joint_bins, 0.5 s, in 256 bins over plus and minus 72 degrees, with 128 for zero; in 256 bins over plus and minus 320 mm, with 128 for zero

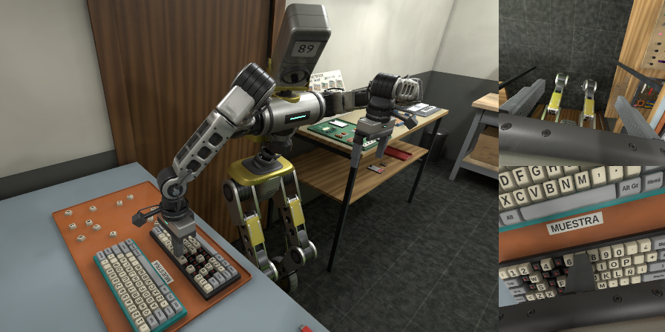R joints 130 16 122 111 57 42 -18, 254 -522 44, 1 -1 -100, -99 -12 -1, 0. L joints 111 16 -84 91 -69 101 -102, 397 16 244, 0 0 -100, 0 -100 0, 110. Torso joints 379. Base. Camera 823 -720 619, -71 52 -47, 57 82 4

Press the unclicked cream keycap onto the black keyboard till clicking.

132 123 123 130 125 133 130 0 128 129 128 129 128 128 128 255 128 128 128 128
